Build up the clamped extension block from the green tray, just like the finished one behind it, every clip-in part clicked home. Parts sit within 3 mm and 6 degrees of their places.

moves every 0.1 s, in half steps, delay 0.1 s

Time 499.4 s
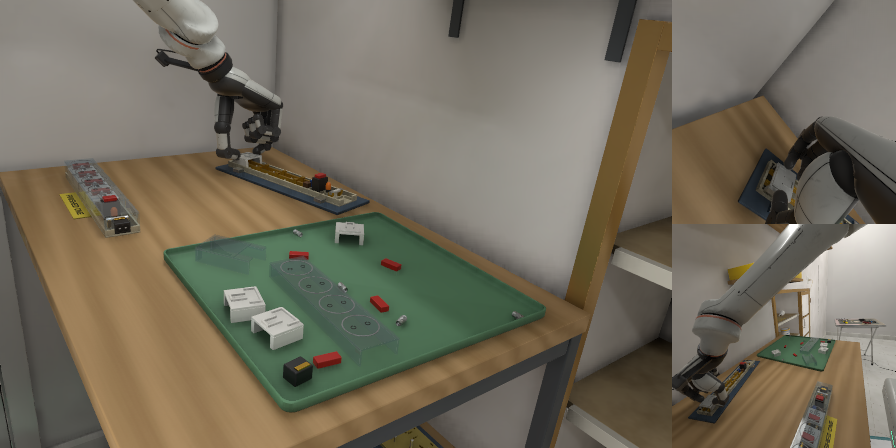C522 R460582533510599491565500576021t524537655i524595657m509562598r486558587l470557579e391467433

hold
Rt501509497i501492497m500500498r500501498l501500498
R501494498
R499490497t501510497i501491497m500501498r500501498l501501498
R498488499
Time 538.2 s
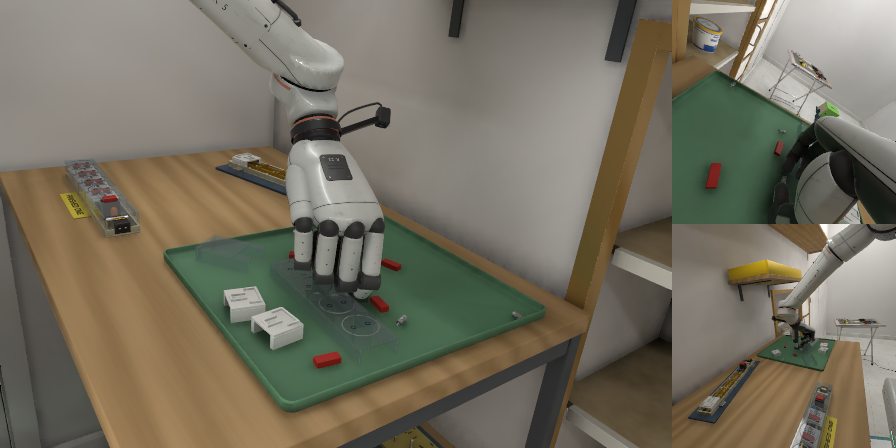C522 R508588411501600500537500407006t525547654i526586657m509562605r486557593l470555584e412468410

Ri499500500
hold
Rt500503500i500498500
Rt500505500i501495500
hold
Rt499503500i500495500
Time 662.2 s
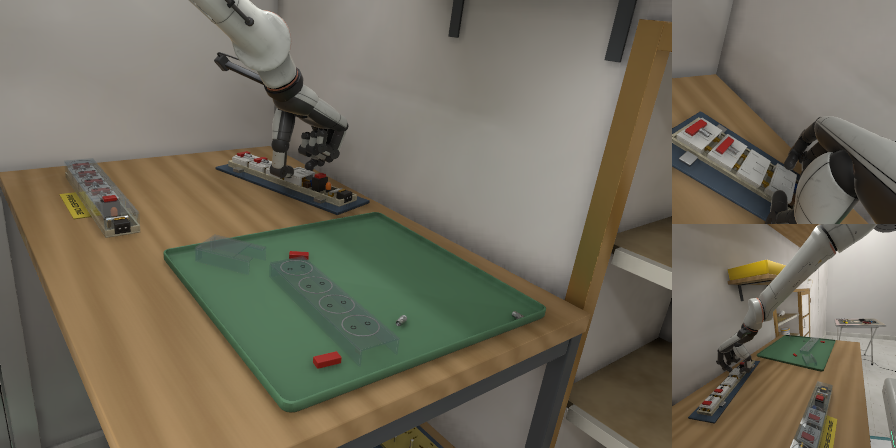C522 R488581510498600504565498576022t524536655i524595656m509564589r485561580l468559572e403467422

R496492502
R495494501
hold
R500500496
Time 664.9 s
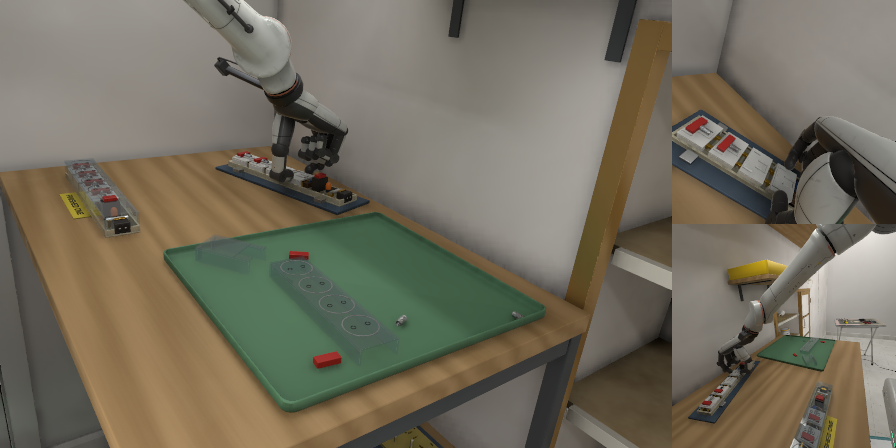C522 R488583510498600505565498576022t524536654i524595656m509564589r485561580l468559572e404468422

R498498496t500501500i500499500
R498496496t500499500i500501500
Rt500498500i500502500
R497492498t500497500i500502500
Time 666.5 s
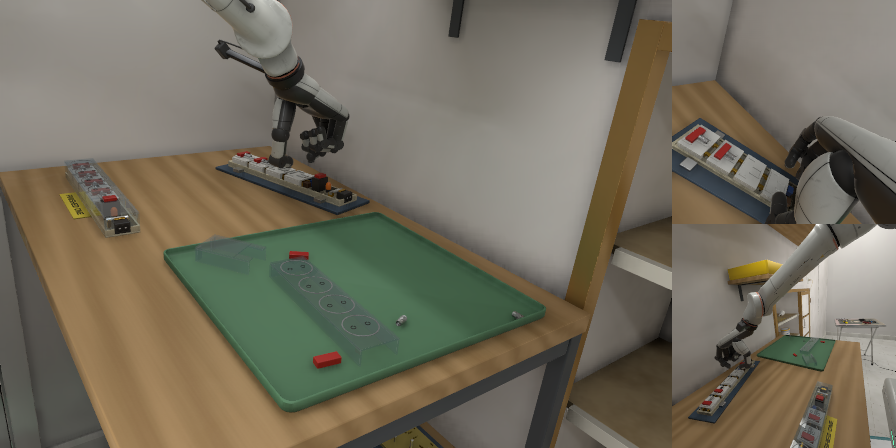C522 R488577509497600505566498575020t524538655i524596657m509562605r486557594l469555584e402466420

R513496450500518500500i501488500
R520498426500528500500t500506500i501495500
R527500402498536499500t500504500i500497500
R531498386497540498500t500497499i501495498m500500499r500500499l501500499
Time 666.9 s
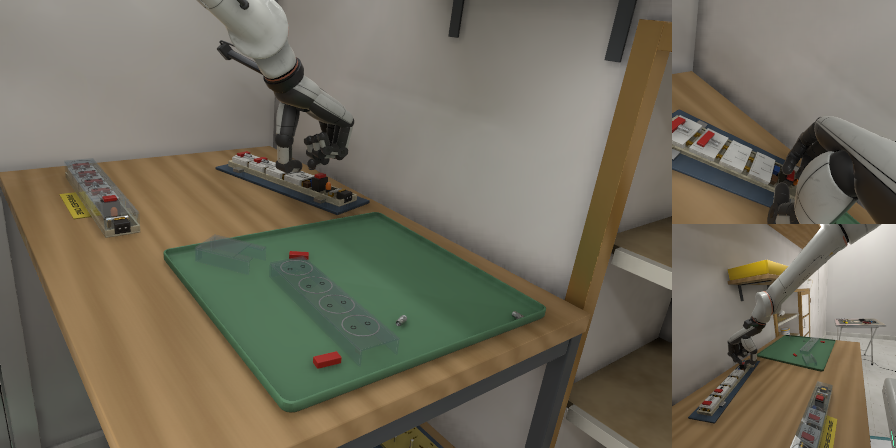C522 R492576497498600506577498564005t524548655i525586657m509562605r486558594l469555585e399463416

R534498381497542498500t500496500i500498500m499500501r500499500l501500500
R535498379496544500500t500498500
R536500378495546501500t501508498i501494498m500500498r500500498l500501499
R535498377496546500500t500503500i500501500m500500501r500501500l500500501
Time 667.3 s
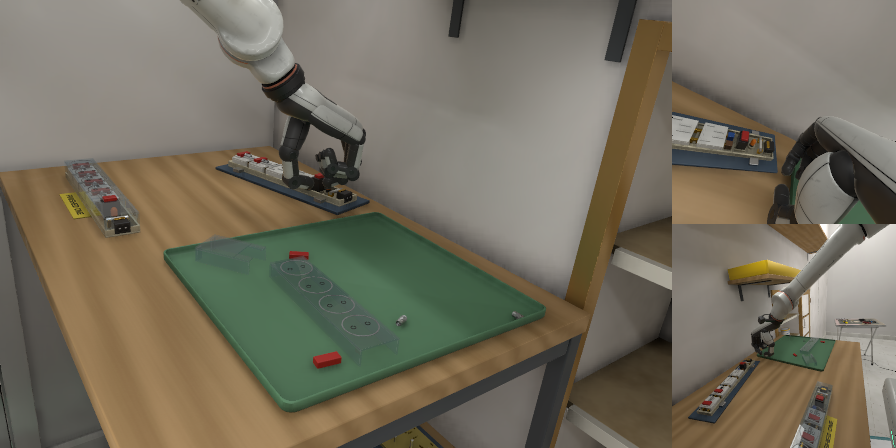C522 R499577472499600506593499537006t524546654i525584657m509562605r486557594l470555584e395460409

R535498377494544499500t500502501m500500501l500500501
R535498379494544499500i499503501r500500501
R536498378493546500500
R536498378493546500500
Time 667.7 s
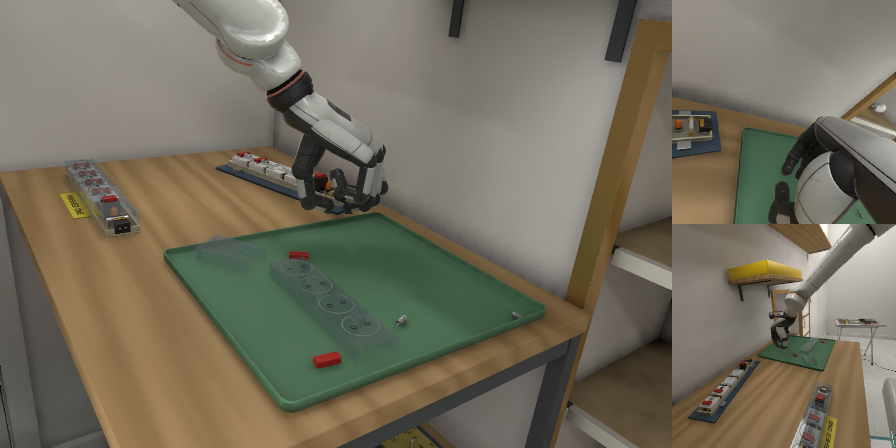C522 R508577443500600504600500500002t525549655i525584656m509562606r486557594l469555585e394459403

R536498378495546501500
R535498377496546500500
R535498379494546499500
R534500381493544500500
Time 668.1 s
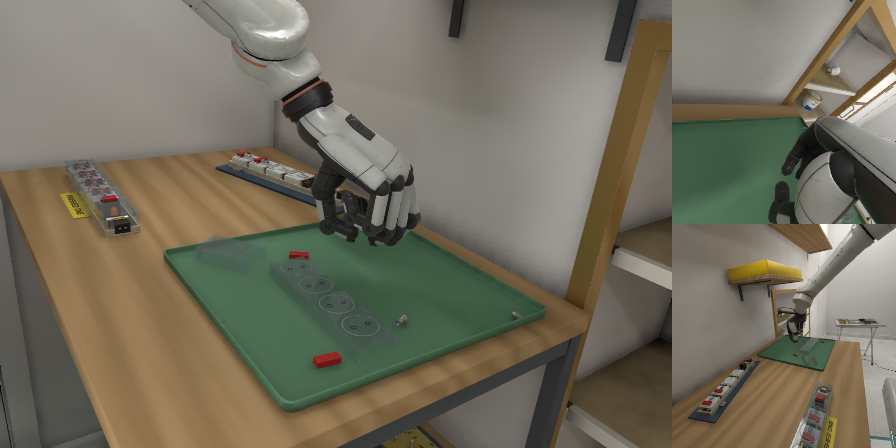C522 R516576417501600503594500466002t525549655i525584656m509562606r486557594l469555585e397459400

R535504384495544501500i501500500
R532506394495540501500m499500500
R523514416496532500500
R515518442496522500500i499500500m501500500
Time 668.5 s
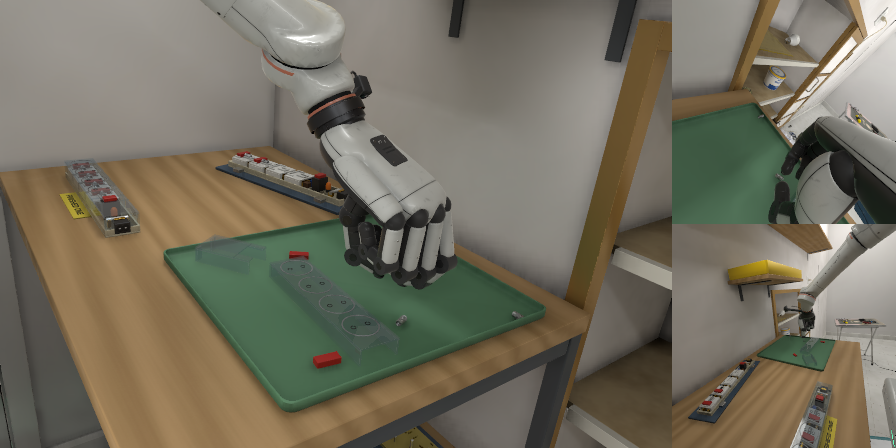C522 R522578395500600502581501441002t525549655i526584657m508562606r486557594l469555585e405462397

R507518467496512500500m501500500
R504514486
R499508497
R497502501498502499500
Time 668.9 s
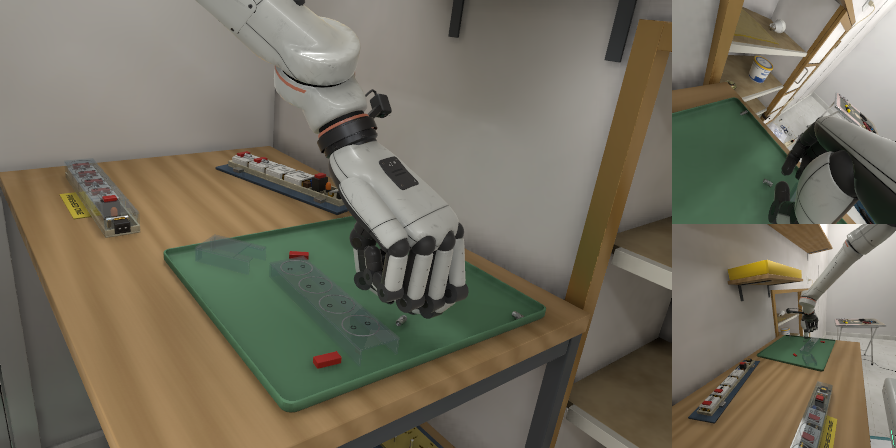C522 R524581390500600501578500437003t525549655i525584657m509562606r486557594l469555585e408464397

hold
R498498499
R500500500
R504506509500498500500
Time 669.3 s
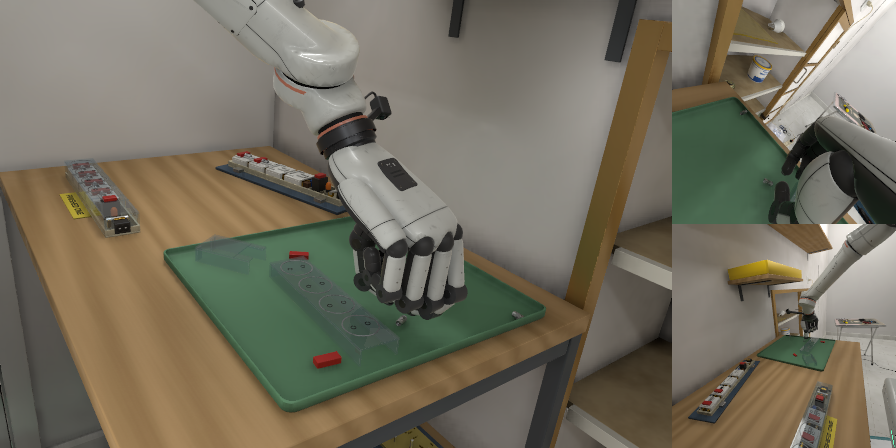C522 R524582390500600500577500436002t525549655i525584657m509562606r486557594l469555585e408464397

R509512517500496500500
R509516517
R507518511
R501516505
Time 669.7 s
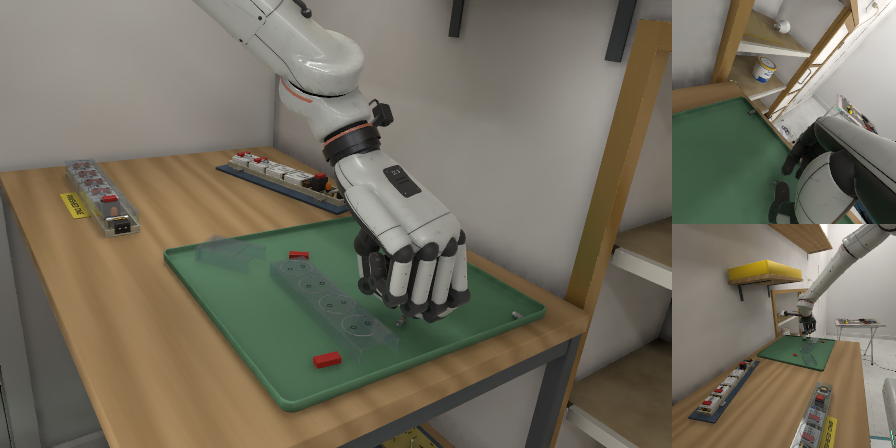C522 R526585394500600500578500438002t525549655i525584657m509562606r486557594l469555585e410465398

R499514502
R498512499
R498510499
hold
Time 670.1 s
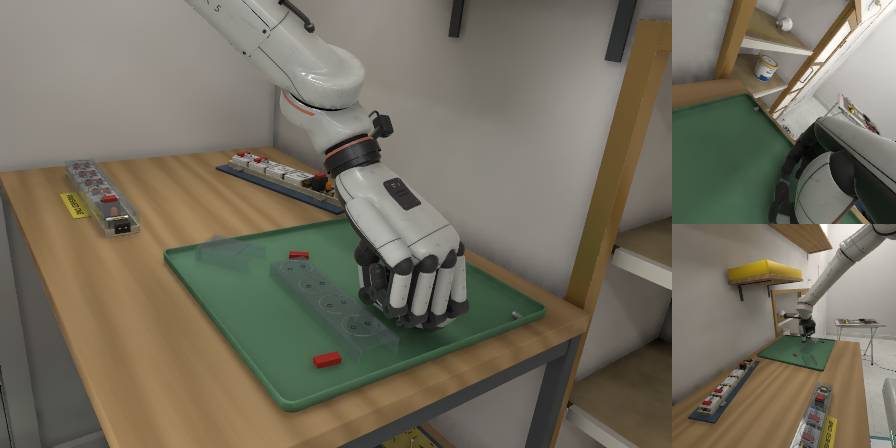C522 R526588394500600500578500438002t525549655i525584656m509562606r486557594l469555585e413467399

hold
Rt500503500i500498501
Rt500505500i501496501
Rt500505500i501495500
Rt500504500i501494500
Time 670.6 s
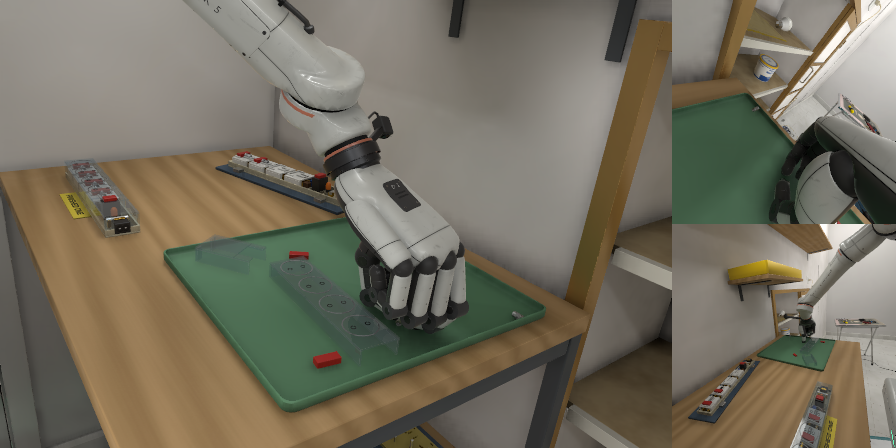C522 R526588394500600500578500438000t525553655i526582657m509562605r486557594l469555585e413467399

Rt500504500i500495500
Rt500499500i499500500
Rt500501498i500498498m500500498r500500498l501500498
Rt501502497i501497497m500499495r500500496l501501496
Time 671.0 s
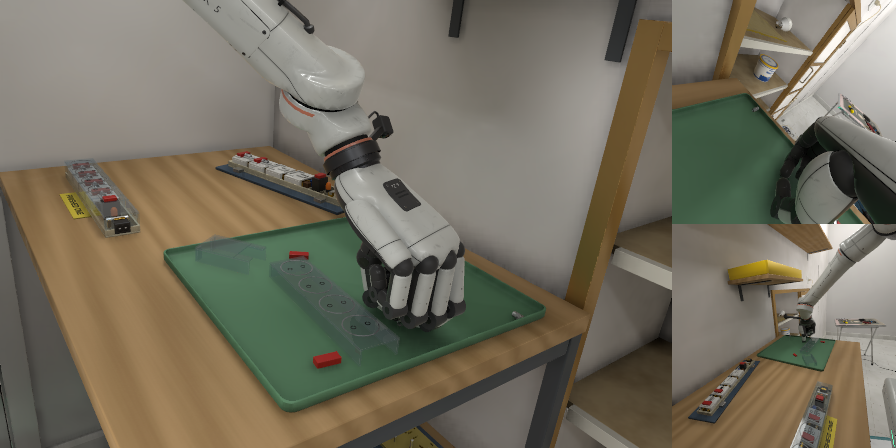C522 R526588394500600500578500438000t524555655i526579657m509562605r486557594l469555585e413467399

Rr500500496
Rt500503499i500497499m500500495r500500496l501501496
Rm500500495r500500496l501501497
R498494499r500501496l500501497
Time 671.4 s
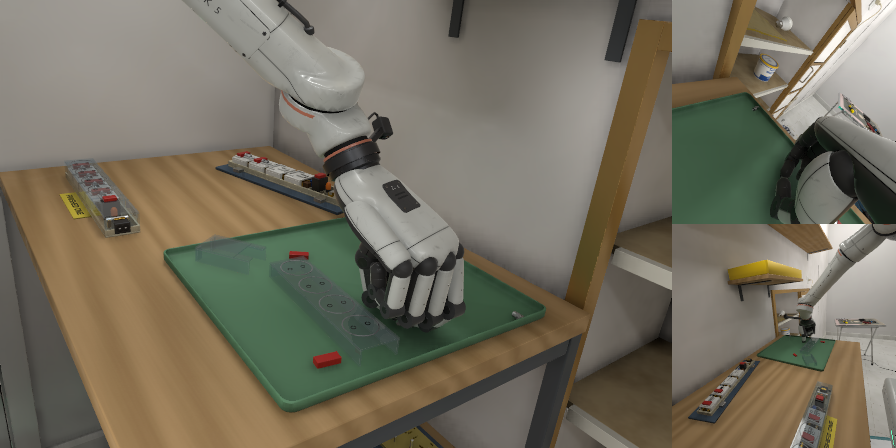C522 R526588394500600500578500438000t525555654i526578656m509561599r486557589l470557580e413467399

R498490499m500500496r500501496l500501497
R498484499m500500496r500501496l500501497
R500478500
R500472500m500501497r500501497l500501498
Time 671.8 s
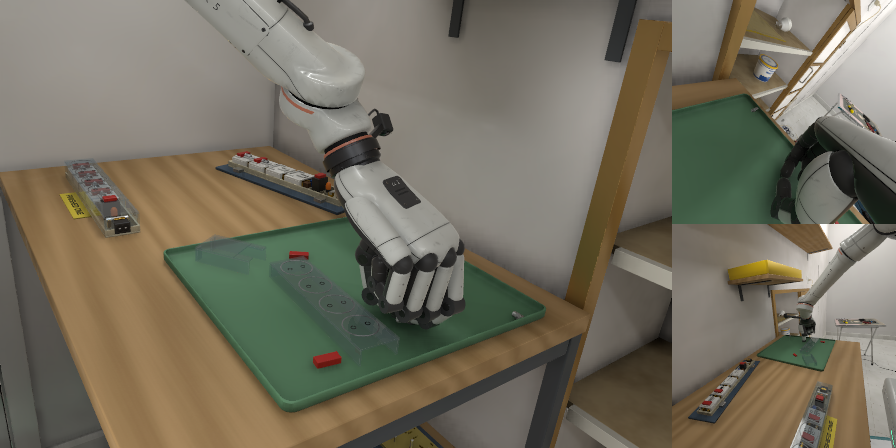C522 R526587394500600500578500437000t524555654i526578656m509561594r486558584l470558576e412466399

R500468500
R497466501m500502499r499502499
R497470501
R498480499
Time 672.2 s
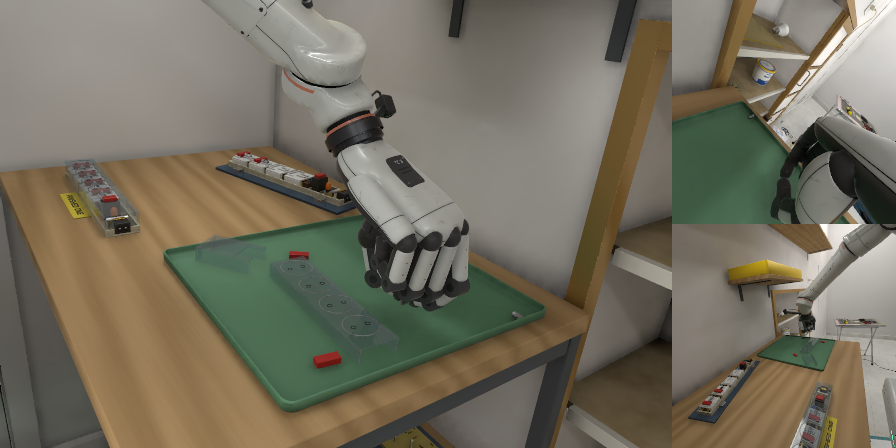C522 R526580394500600500578500438000t524555654i526578656m510563591r486560582l469559574e408464398

hold
hold
hold
R494498510500496500500
R488498525500490500500
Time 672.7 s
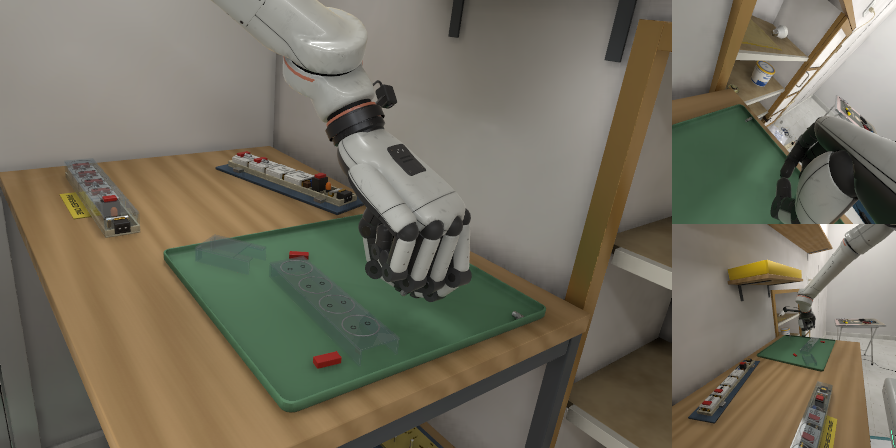C522 R526578394500600500578500438000t524555654i526578656m510563591r485560582l469559574e408464398

R478496550498482499500
R469496572500476500500
R463494596500468500500
R456496611500462500500
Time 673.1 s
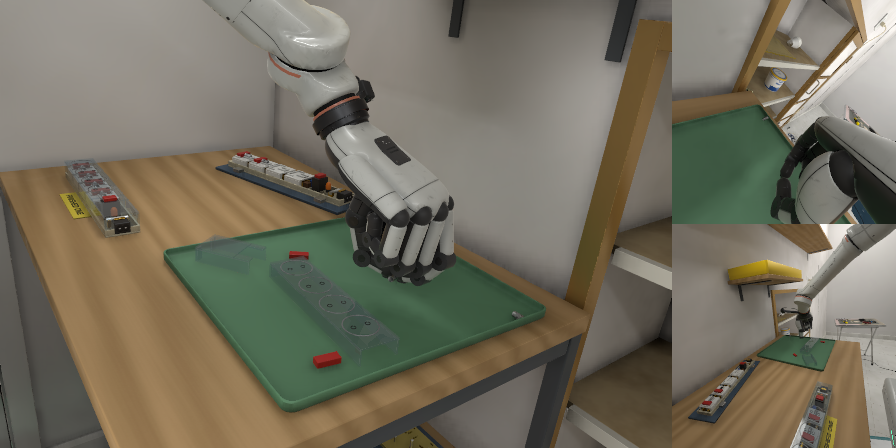C522 R521578407500600499587500450000t524555654i526578656m510563591r485560582l469559574e402462401

R452496618502460501500
R451496620502458501500
R452494618502458501500
R452494618503458502500
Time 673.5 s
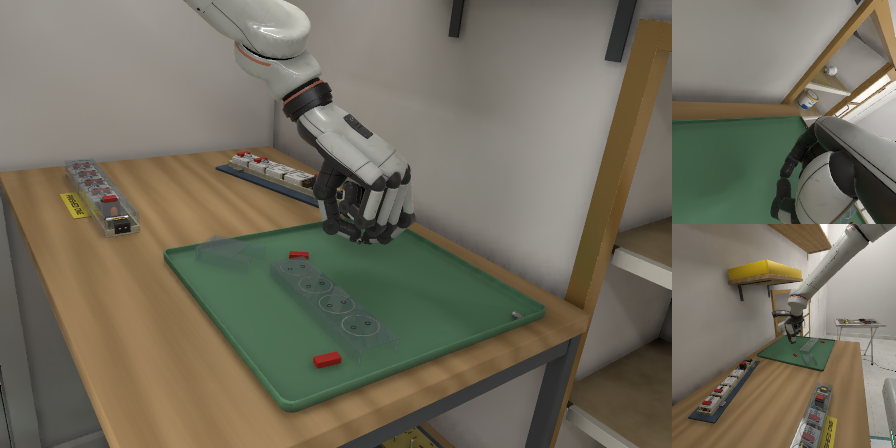C522 R511577432501600498598499479000t524555654i526578656m510563591r485560582l469559574e395459404

R452496618503458502500
R453496616504460500500
R452496618504460500500
R451494620503458502500
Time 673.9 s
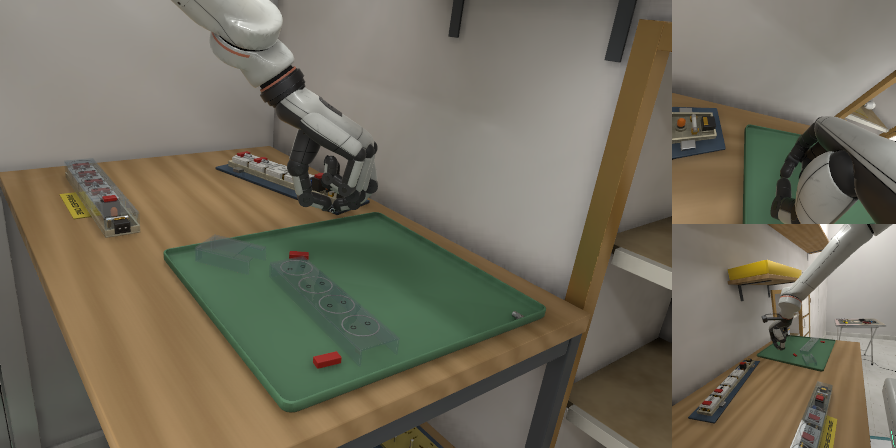C522 R501577458501600498600499509000t524555654i526578656m510563591r485560582l469559574e392459408

R454496619503458502500
R454496619503458502500
R453496616503460502500
R454494619504460500500
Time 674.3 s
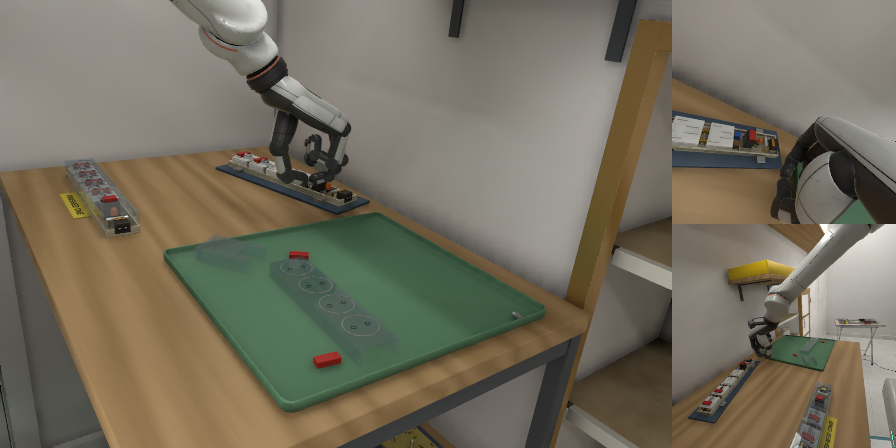C522 R491576484501600498592500539000t524555654i526578656m510564591r485560582l469559574e393460413

R454496619504460500500
R455500613503460502500
R462504593503466502500
R471508569504476500500
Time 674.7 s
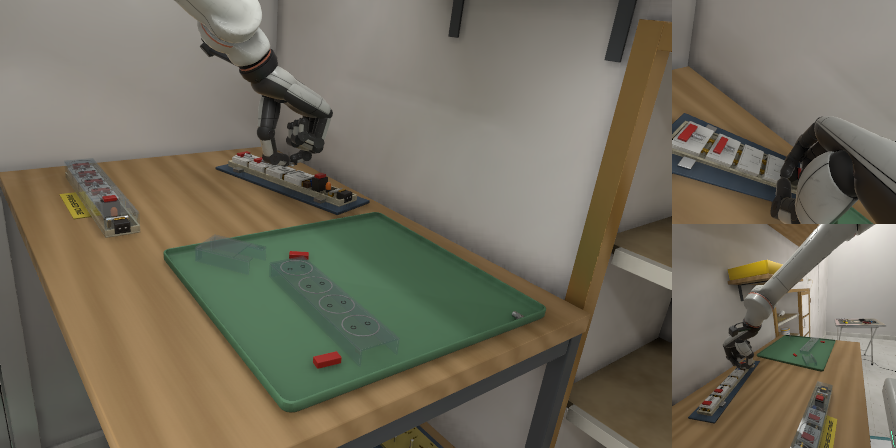C522 R482576509502600498577500564000t524555654i526578656m510564591r485560582l469559574e395463421

R482508543506484501500
R492508521
R499504506503498502500
hold
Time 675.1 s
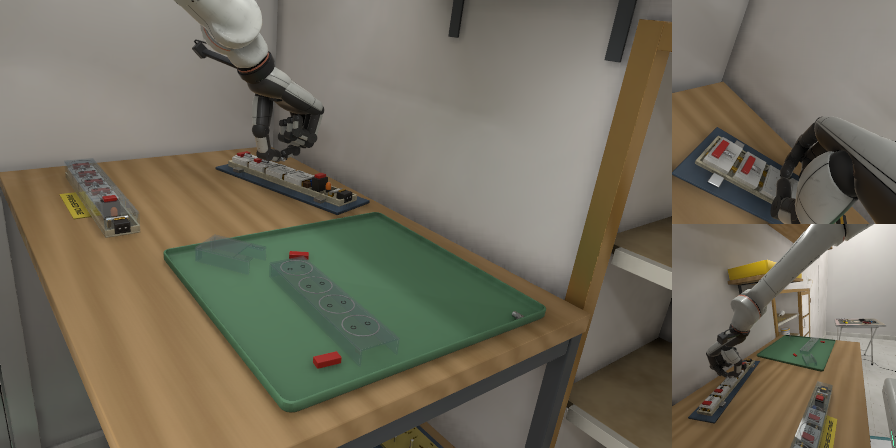C522 R478578517501600500570499571000t524555654i526578656m510563591r485560582l469559574e397465424

hold
hold
R502498497502500501500
R505498496503500502500
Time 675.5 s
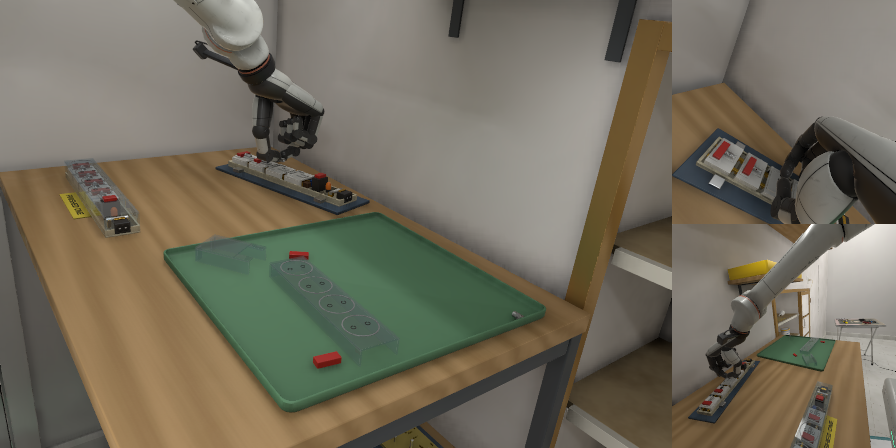C522 R478578517501600500570499572000t524555654i526578656m510564591r485560582l469559574e397465424

R505502496
R501508498
R498510499
R498508499
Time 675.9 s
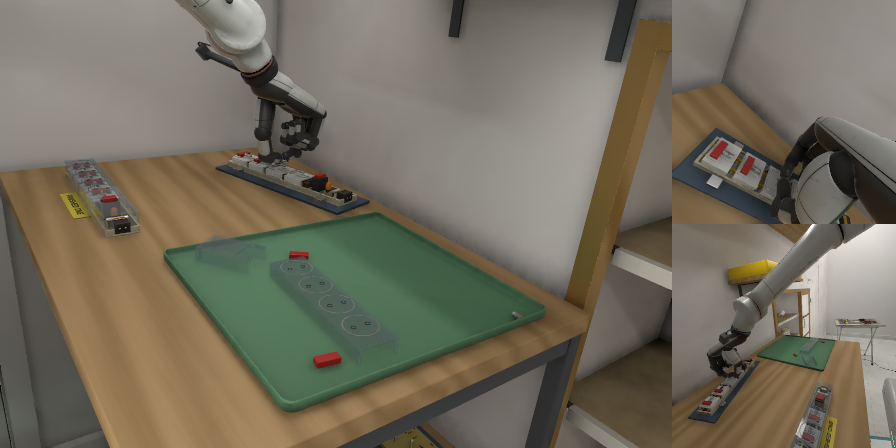C522 R479580517500600501570499571000t524555654i526578656m510564591r485560582l469559574e398466424

R499504497
hold
hold
hold
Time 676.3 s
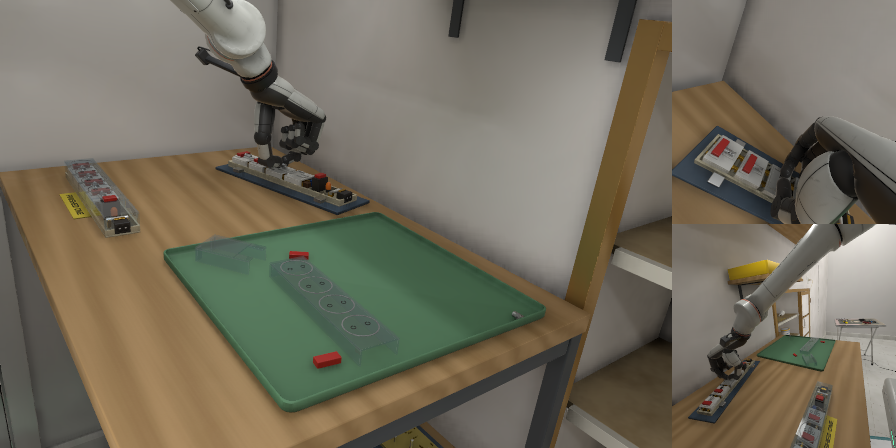C522 R479581517500600501570499571000t524555654i526578656m510564591r485560582l469559574e398466424

Rt500501499i500498499
Rt499500500i500499500
Rt500499500i500501500
Rt500498500i500502500
hold
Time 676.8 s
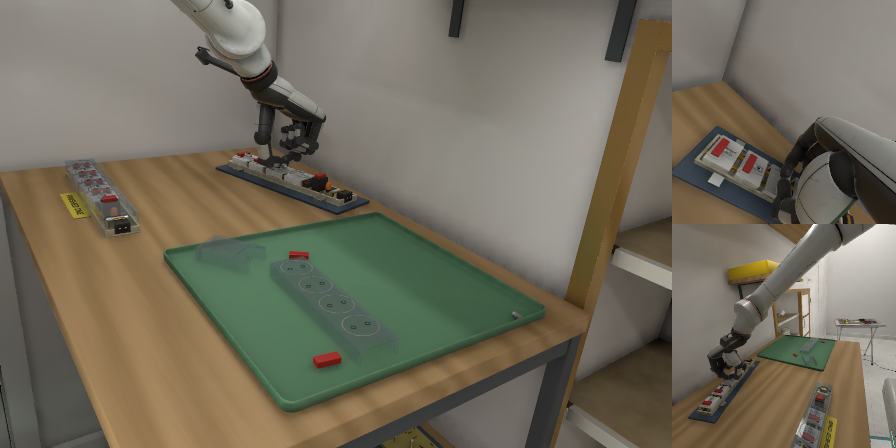C522 R479581517500600501570499571000t524554654i526578656m510564591r485560582l469559574e398466424

Ri499502500m500498504r500499503l501498503
Rm500499507r500500505l500499504
Ri500501500m499501506r500500506l501496505
R498496499m499501506r500500505l501497505
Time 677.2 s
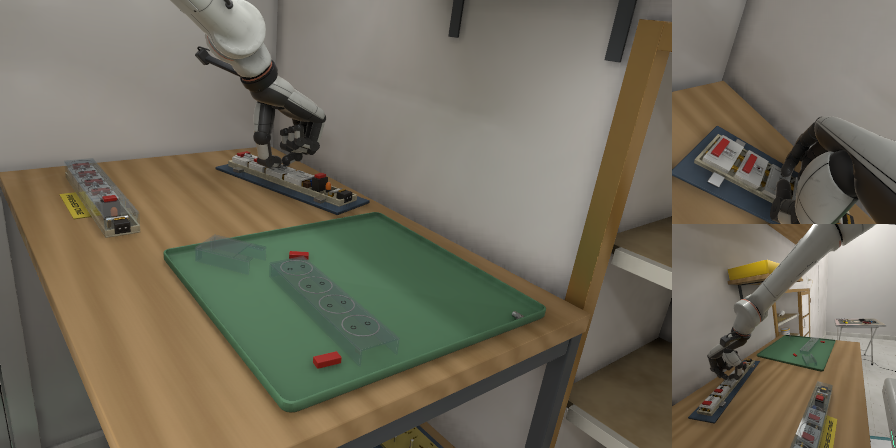C522 R479581517500600501570499571000t524553654i526581657m509563598r485560587l469557578e398466424

R498492499m499501505l501499505
R499484497m500500503r500500503l500501504
R501478498m500500503l501500502
R501476498r500499502l501500502
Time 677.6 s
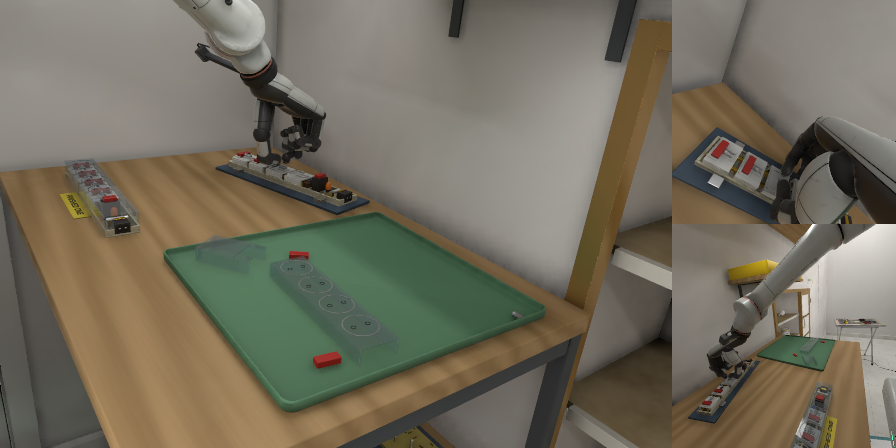C522 R479578517500600502570499571000t524553654i526581657m509563602r486559591l469555584e397465424

R499474497m500500502
R499478497m500499502r500499501
Rr500499501
Rr500499501
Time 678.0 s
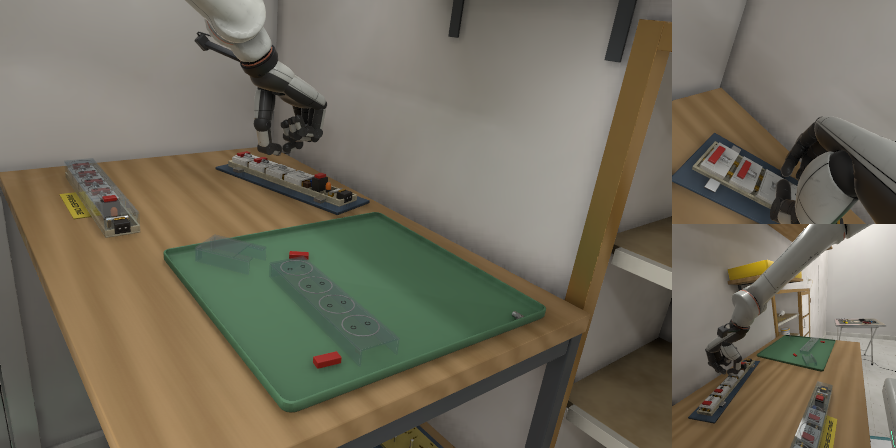C522 R479574517500600501570499571000t524553654i526581657m509562605r486558593l470555585e396464422

Rm500500501r500499501
hold
R497496494500504500500t500494501i499506500
R496496486500510500500t500488501i498511500
R495498476500520500500t500484501i498515500
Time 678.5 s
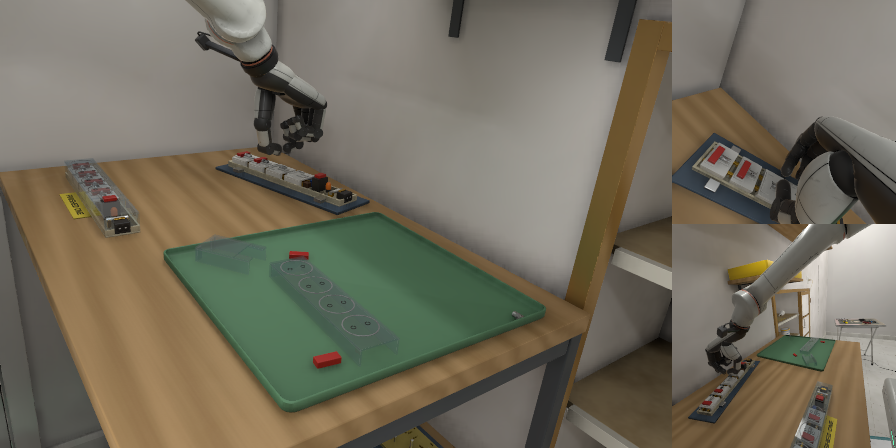C522 R479574516500600501572499570003t524549655i525585656m509562606r486557594l470555585e395464422

R492500465500530500500t498483504i497516504
R491498460498534499500t497487506i497512506
R492496454498538499500t498493505i498507505
R491498448497544501500
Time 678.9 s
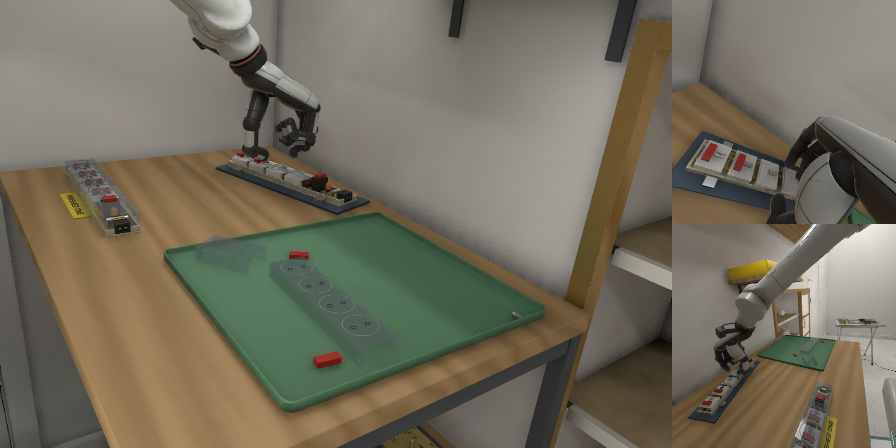C522 R477574509500600502585499552032t522530660i522604662m509562606r486557594l470555585e391461419

R490500446497548501500
R490498438498554499500
R486498425496566500500
R485498415496576500500
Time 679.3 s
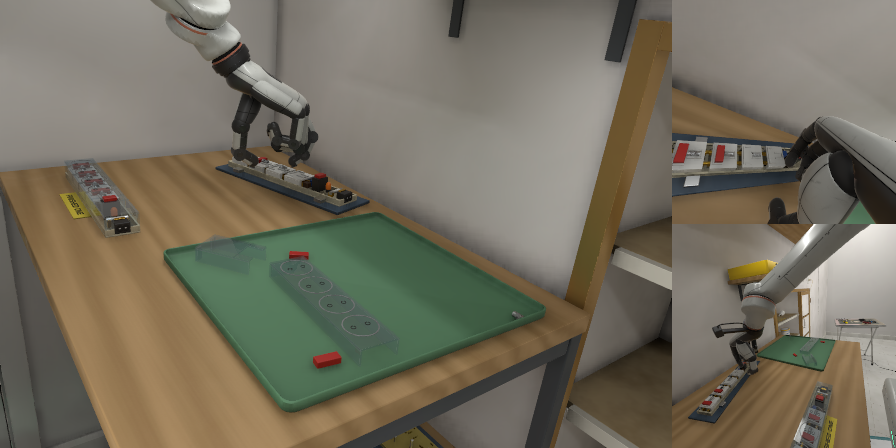C522 R475574497500600503599499516033t522529661i522605663m509562606r486557594l470555585e386459416

R484500412496580500500
R482500411497580501500
R482500411496578502500
R483500409494578503500
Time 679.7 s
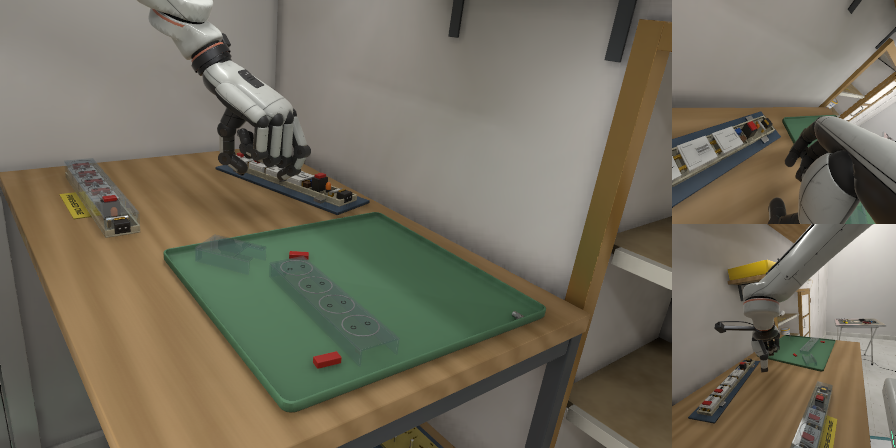C522 R473574481501600503594500465033t522529661i522605663m509562606r486557594l470555585e385459415

R483500409494580503500
R482500411496580502500
R484500412496578502500
R484500412495578504500
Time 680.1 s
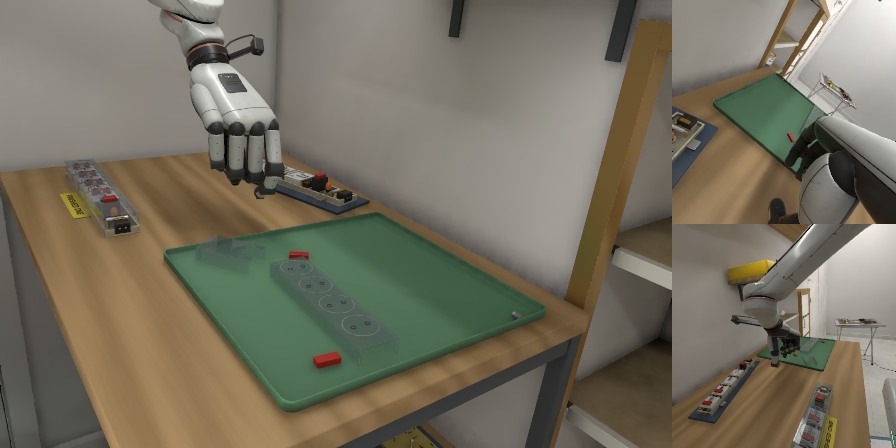C522 R469574459502600502552501415033t522529661i522605663m509562606r486557594l470555585e388460416

R484500412497580505500
R484502412498578503500
R485506415498576503500
R486508425498568503500
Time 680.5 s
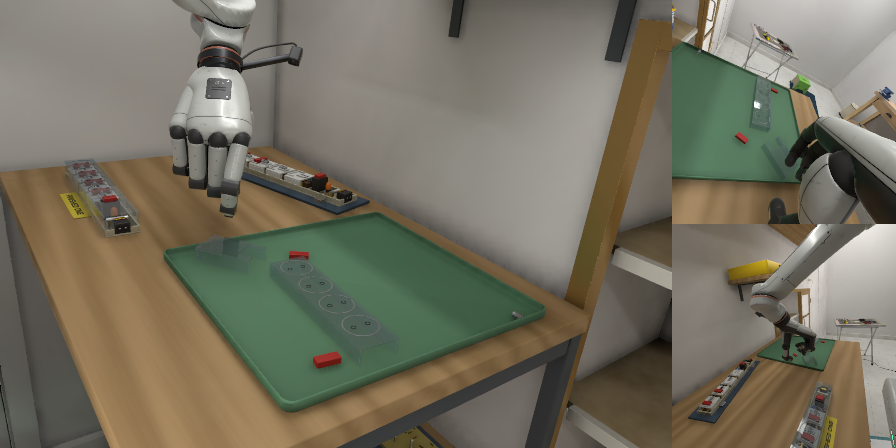C522 R465574441501600502496502400033t522529661i522605663m509562606r486557594l470555585e393461414

R489514443498552503500
R491520460498536503500
R494520478499518502500
R496514491499506502500
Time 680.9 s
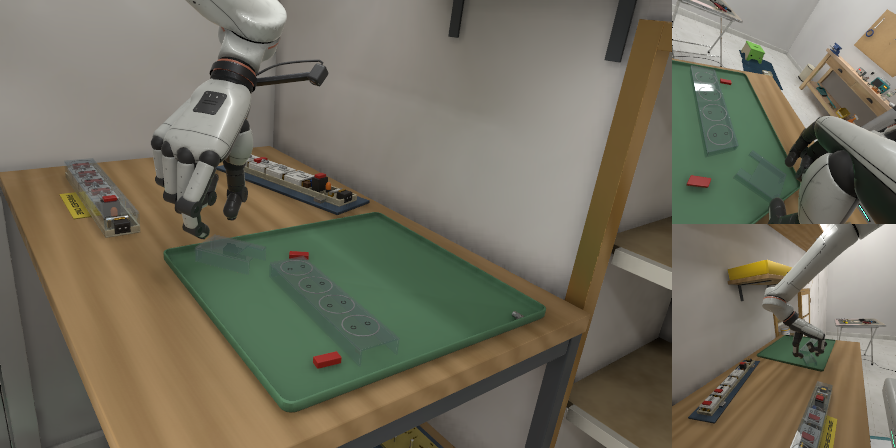C522 R464578430500600501462501407033t522529661i522605663m509562606r486557594l470555585e398462413

hold
hold
hold
hold
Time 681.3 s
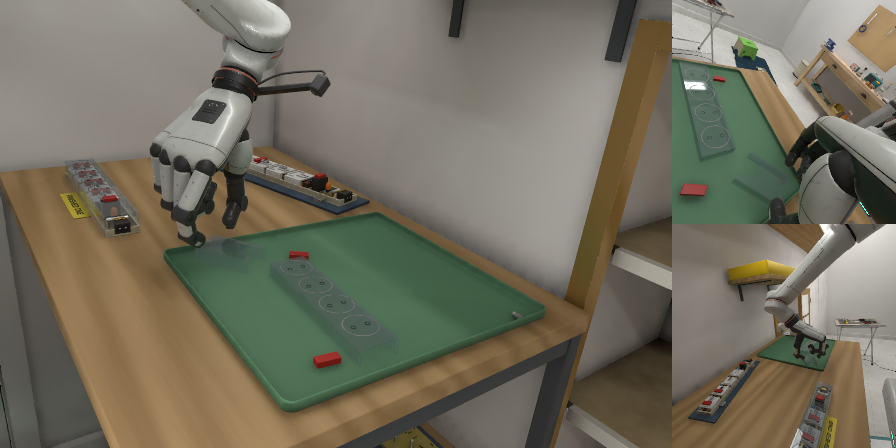C522 R463579429500600501461501408033t522529661i522605663m509562606r486557594l470555585e398462413

R512508495498500499500
R521514491
R520516493
R513512494
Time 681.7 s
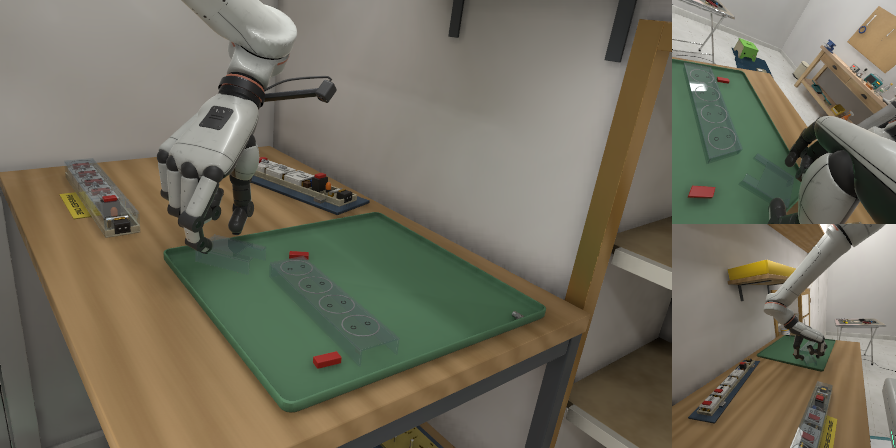C522 R467582428500600500461500408033t522529661i522605663m509562606r486557594l470555585e401464414

R505516496
R501522498
R498518499
R498510499
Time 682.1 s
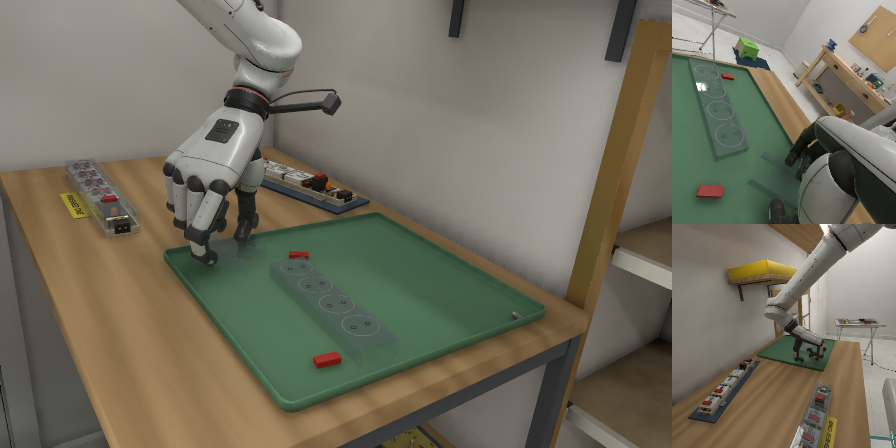C522 R468586428500600500461500408033t522529661i522605663m509562606r486557594l470555585e404465415

hold
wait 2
Rt502505494i502495494
hold
Rt501503495i501496495
